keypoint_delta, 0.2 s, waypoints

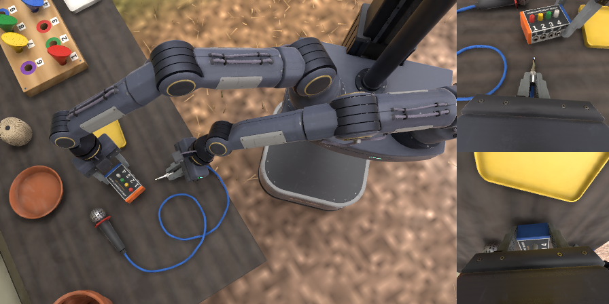R -326 1012 210, 24 94 -25, 73 0 68, 60. L -165 1019 206, -65 72 -24, -35 0 94, 11. Camera 1039, 0 97 26, 100 0 0

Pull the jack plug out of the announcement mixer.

R492507496484500482515501519 L496505499491499525508499478
